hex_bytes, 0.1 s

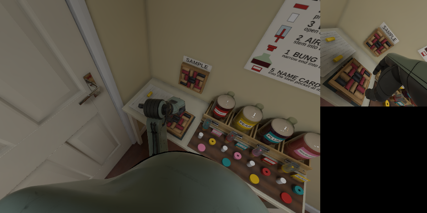R 76 634 390, 18 98 -2, 55 -8 83, 34, tips 19 20 149, 20 92 150, 8 53 89, -13 48 80. Base. Head 21 55. Camera 802, 0 82 57, 100 0 0

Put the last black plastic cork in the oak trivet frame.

7FD7F67E6800800800B48800800800800800800800800800800800800800800800800800
